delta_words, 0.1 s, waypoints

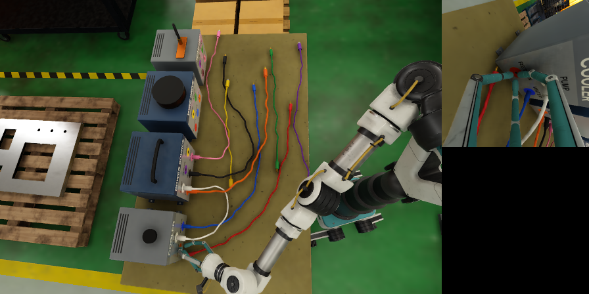R -268 1035 -63, -77 57 30, -5 -52 85, 11, tips 0 -12 199, 10 6 199, -10 6 199. Base. Camera 1089, -11 94 32, 99 12 0

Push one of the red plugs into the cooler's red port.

R right 3 up 5 near 1 tipaway 0 open 4t500497500i503502500m497502500 B500500500
